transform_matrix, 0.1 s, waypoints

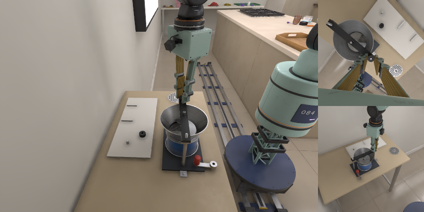R 281 -661 184, 0 -1 -100, -84 -54 1, 26. Camera 810 -715 527, -80 -6 -60, -6 100 -2
matrix: 0.541 -0.841 -0.003 0.281 -0.841 -0.541 -0.005 -0.661 0.003 0.005 -1.000 0.184; gripper: 0.026

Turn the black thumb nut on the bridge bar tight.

matrix: 0.542 -0.840 -0.002 0.282 -0.840 -0.542 -0.007 -0.661 0.005 0.005 -1.000 0.184; gripper: 0.014
